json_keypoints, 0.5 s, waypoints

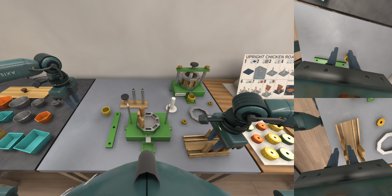R 297 -262 115, 1 0 -100, 100 4 1, 28. L 476 355 151, 0 0 -100, 100 -1 0, 31. Base. Head 0 43. Camera 112 0 526, 73 0 -68, 0 -100 0
{"right": {"points": [296.1, -262.3, 235.0, 273.1, -263.3, 114.8, 320.9, -261.3, 115.2]}, "left": {"points": [475.1, 354.9, 270.9, 501.2, 354.4, 151.0, 450.1, 355.0, 150.8]}, "base": [0.0, 0.0, 0.000], "head": [-0.001, 0.750]}

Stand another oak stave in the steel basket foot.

{"right": {"points": [297.8, -262.2, 204.2, 273.9, -263.3, 84.2, 321.7, -261.0, 84.2]}, "left": {"points": [475.1, 354.8, 270.9, 501.2, 354.4, 151.0, 450.1, 355.0, 150.8]}, "base": [-0.3, 0.1, 0.000]}
